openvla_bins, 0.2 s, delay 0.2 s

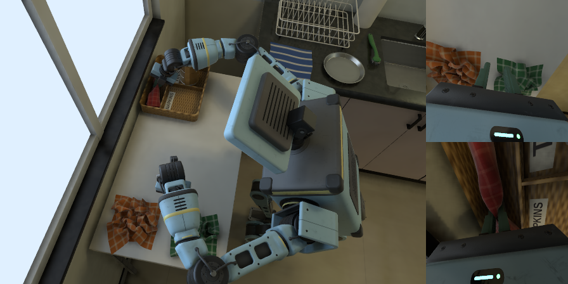R -264 -266 1447, -48 37 80, 86 38 34, 7. L -140 199 1121, -7 49 87, 98 21 -4, 30. Base. Camera 1183, 7 -50 -87

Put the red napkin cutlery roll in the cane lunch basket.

128 129 130 128 128 128 17 128 128 128 128 128 128 70 128 128 128
